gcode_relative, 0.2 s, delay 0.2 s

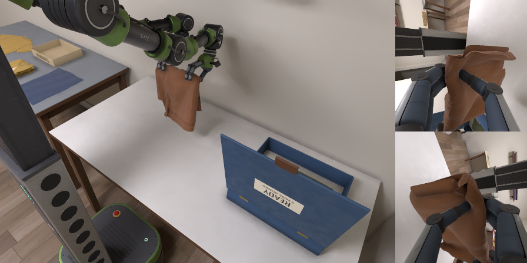R 560 -144 341, -88 -1 -47, -46 22 86, 3, tips 0 9 139, 12 29 146, -12 29 146. L 558 29 341, -84 -1 -54, 54 0 -84, 3, tips 0 3 142, 12 -18 147, -12 -16 147. Base. Camera -228 -781 965, 59 45 -67, 62 -78 2

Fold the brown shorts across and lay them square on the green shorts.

T1 G91 G1 X0.0 Y0.0 Z0.0 A0.0 B0.0 C0.0 S0.0
T2 G91 G1 X0.0 Y0.0 Z0.0 A0.0 B0.0 C0.0 S0.5
M100 (base) 0.0 -49.4 0.0
